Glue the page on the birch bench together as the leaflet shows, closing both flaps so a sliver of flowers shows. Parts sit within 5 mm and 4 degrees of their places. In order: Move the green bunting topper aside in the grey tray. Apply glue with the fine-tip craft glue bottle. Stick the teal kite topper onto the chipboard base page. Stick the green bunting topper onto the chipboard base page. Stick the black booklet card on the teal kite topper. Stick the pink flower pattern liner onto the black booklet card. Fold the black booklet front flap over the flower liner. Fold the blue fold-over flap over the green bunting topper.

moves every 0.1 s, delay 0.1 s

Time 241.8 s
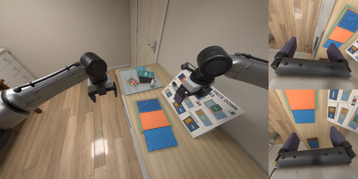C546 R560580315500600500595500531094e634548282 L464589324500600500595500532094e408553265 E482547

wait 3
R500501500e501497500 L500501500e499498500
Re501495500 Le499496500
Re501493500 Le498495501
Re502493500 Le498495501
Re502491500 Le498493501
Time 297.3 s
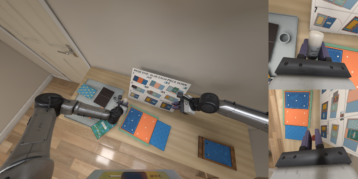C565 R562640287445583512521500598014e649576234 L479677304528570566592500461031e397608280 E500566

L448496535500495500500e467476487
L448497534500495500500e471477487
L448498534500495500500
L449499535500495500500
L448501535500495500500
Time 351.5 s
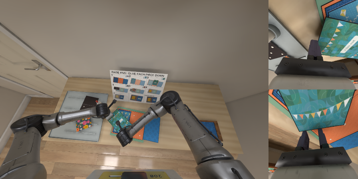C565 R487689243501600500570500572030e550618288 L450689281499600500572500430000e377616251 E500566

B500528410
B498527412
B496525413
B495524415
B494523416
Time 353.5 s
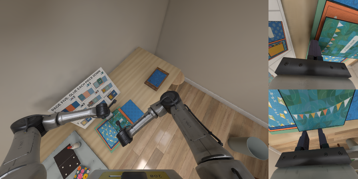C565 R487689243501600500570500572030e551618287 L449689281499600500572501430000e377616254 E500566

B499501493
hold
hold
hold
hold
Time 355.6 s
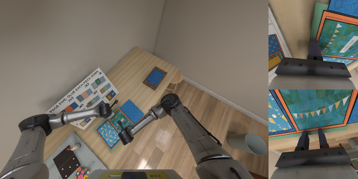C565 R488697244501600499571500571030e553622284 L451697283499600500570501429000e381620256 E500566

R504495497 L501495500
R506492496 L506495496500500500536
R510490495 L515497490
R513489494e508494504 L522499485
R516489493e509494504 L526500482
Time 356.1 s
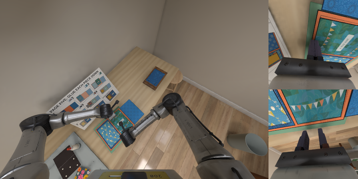C565 R492693242501600500571500571030e555621284 L454695281499600500570501429004e381620256 E500566

R515490492e510496503 L526501481
R515490492e511498502 L526501481
R515489493e510497502 L526500482
R514490494e509497502 L522501484
R511492494e508497502 L519502487
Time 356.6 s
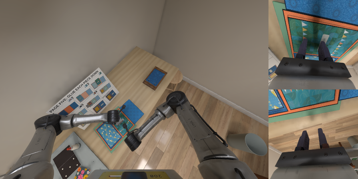C565 R499688238501600500571500571030e560618286 L468695271499600500570501429036e389627257 E500566

R506495496 L512505491
R503498498 L505506496
L500506499
L500504500
L500503500
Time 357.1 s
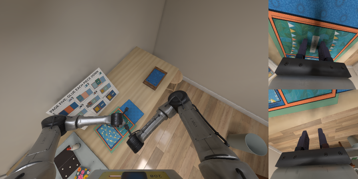C565 R502686237501600500571500571030e563618286 L472697268500600500570501429036e394631257 E500566

R500500500
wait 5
L500495500
L500486500
L500480501
L499481501
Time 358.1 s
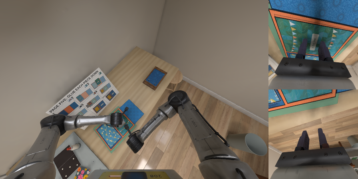C565 R502686237501600499571500571030e563618286 L472694268500600500570501429036e393630258 E500566

L500488500
hold
hold
L500500500
B500500501
B496503507
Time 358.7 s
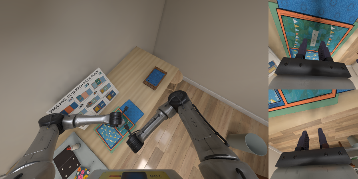C565 R502686237501600500571500571030e563618286 L472690268499600500570501429036e392628259 E500566

B489508518
B480515532
B472522545
B466528557
B462534566
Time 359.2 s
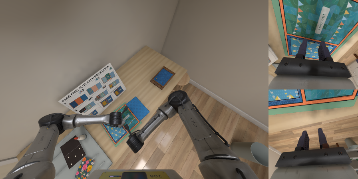C565 R502686237501600499571500571030e566618287 L472690268499600500570501429036e395628263 E500566

B460539573
B459544577
B460547579
B463549579
B468549575
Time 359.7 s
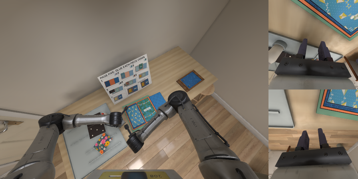C565 R502686237501600499571500571030e568618286 L472690268499600500570501429036e397628264 E500566

B473546570
B479541561
B484535551
B489527539
B494518526
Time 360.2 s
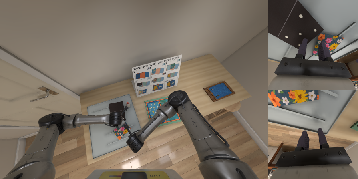C565 R501686237501600500571500571030e566618286 L472690268499600500570501429036e395628261 E500566

B498509513
hold
hold
hold
hold
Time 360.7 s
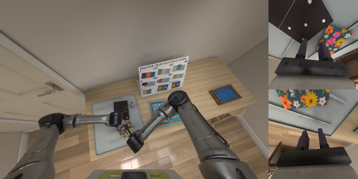C565 R502686237501600499571500571030e562618286 L472690268500600500570500429036e392628259 E500566

hold
hold
R499498508500503500470 L497498501500503500494
R496496518500508500500 L491495503500508500500
R493495535500515500500 L483492507500514500500
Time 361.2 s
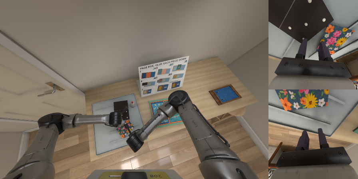C565 R501685239501600499573500569030e563617287 L471689268499600500568501427034e392628259 E500566

R490496548500520500500e514488506 L477491510500520500500
R489499557500524500500e513488506 L473494511500524500500
R488504559500525500500e509492503 L472498511500525500500
R488510557500524500500e505498500 L472505510500524500500e483474506
R489513552501522500500e501502499 L475509509500522500500e489469515
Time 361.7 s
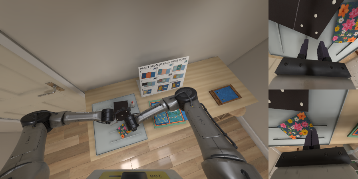C565 R496685265501600499593500536000e569613289 L459687273500600501536501407030e383618260 E500566

R492512539501517501500e499504498 L482509508500517500500e497469522
R495509525501511501500e498502499 L488506505500511500500e502472522
R499505511500505500500e498501499 L494504502e503483514
R499502503
hold
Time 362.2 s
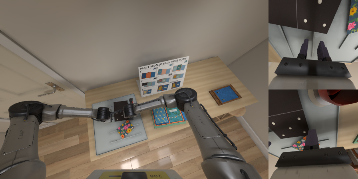C565 R494690280501600499599500514000e569614289 L451690276500600501515501401030e381604269 E500566

hold
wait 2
L501500500
hold
L501500500
hold
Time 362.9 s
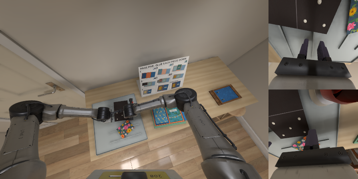C565 R493690280500600499599500515000e569614288 L452690276500600501515501401030e381604269 E500566

hold
R500504500 L500504500
R500509500 L500509500
R500515499 L500515499e507503505
R500517499 L501517499e510501509
R499514500 L501513501e509501508
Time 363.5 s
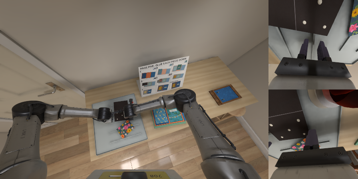C565 R493694279501600499599500515000e568616287 L452694276500600501515501401030e382605270 E500566

R498508500 L503508501
R496504499 L504504501
R495501499 L505501500
R496500500 L504500500
R497500500 L502500500
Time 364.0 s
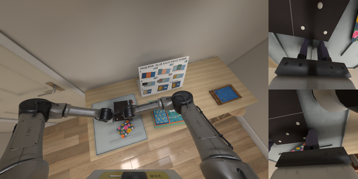C565 R492698279501600499599500515000e566618286 L453698276500600501515501401030e386606272 E500566

L502500501
R498499499
R498496499 L502496501
R498491500 L502491500
R498484500 L502484501
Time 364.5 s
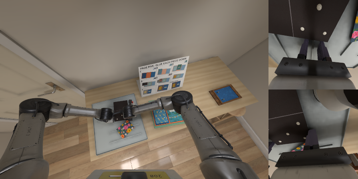C565 R492697279501600499599499514000e566618286 L453697276499600501515501401030e386606273 E500566

R497479500 L502480501
R498481499 L502481501
R498487499 L502487500
R498493499 L502493500
hold
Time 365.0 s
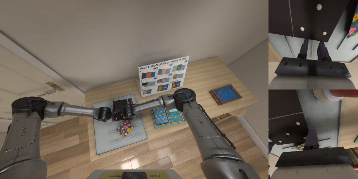C565 R492689279501600499599499515000e567614288 L453689276499600501515501401030e384602273 E500566

hold
hold
hold
hold
hold
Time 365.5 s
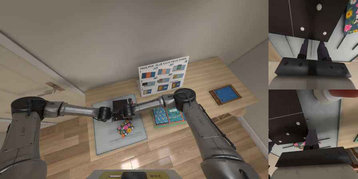C565 R492689279501600499599499515000e567614288 L453689276499600501515501401030e383601273 E500566

hold
hold
B500499501
B501496505
B503491514
B504485524
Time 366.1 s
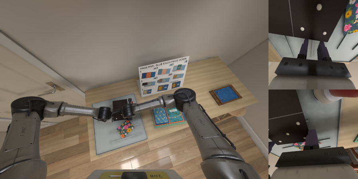C565 R492689279501600499599499515000e567614288 L453689276499600501515501401030e383601273 E500566

B506478534
B508472543
B508466551
B508460559
B507454566
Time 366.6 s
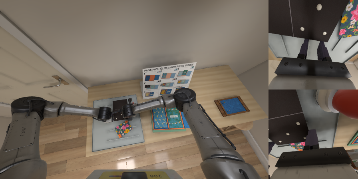C565 R492689280501600499599499514000e567614288 L453689276499600501515501401030e383601273 E500566

B506449572
B504445577
B501441581
B497439583
B493438585
